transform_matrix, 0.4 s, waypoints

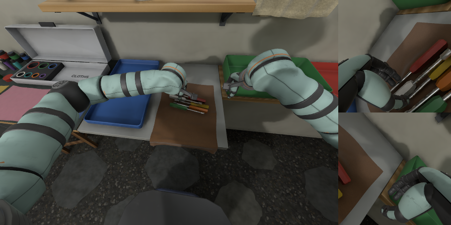R 566 -157 92, 0 0 -100, 100 1 0, 20, tips 13 23 104, 18 56 105, 4 56 105. L 581 26 33, 0 0 -100, -98 19 0, 28, tips 12 -19 105, 18 -60 106, 3 -59 106. Base. Head 9 41. Camera 213 12 454, 54 11 -83, 14 -99 -4
right matrix: -0.011 1.000 0.002 0.566 1.000 0.011 -0.001 -0.157 -0.001 0.002 -1.000 0.092; gripper: 0.020; thumb: 0.013 0.023 0.104; index: 0.018 0.056 0.105; middle: 0.004 0.056 0.105
left matrix: -0.188 -0.982 0.004 0.581 -0.982 0.188 0.004 0.026 -0.005 -0.004 -1.000 0.033; gripper: 0.028; thumb: 0.012 -0.019 0.105; index: 0.018 -0.060 0.106; middle: 0.003 -0.059 0.106
base: 0.000 0.000 0.000
head: 0.149 0.719

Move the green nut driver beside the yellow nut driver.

left matrix: -0.188 -0.982 -0.005 0.578 -0.982 0.188 0.004 0.027 -0.003 0.006 -1.000 0.053; gripper: 0.029; middle: 0.003 -0.060 0.106
head: 0.147 0.720
